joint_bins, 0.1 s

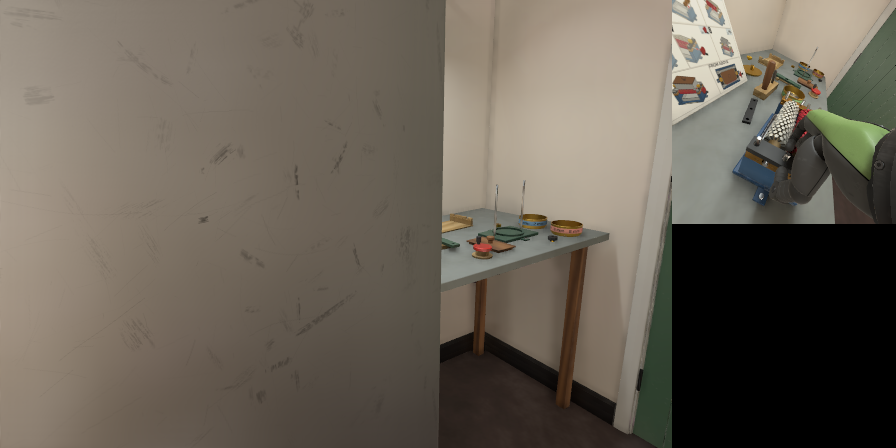R joints 32 45 64 -90 86, 503 -634 100, 16 -7 -98, -27 -96 2, 17, tips 18 25 106, 17 69 108, 6 45 63, -10 43 56. Torso joints 693. Base. Camera -243 41 438, 70 -67 -25, -70 -72 -5

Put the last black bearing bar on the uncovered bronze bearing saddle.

129 129 130 125 127 45 128 127 128 128 128 128 128 128 130 128 127 130 128 128 128 128
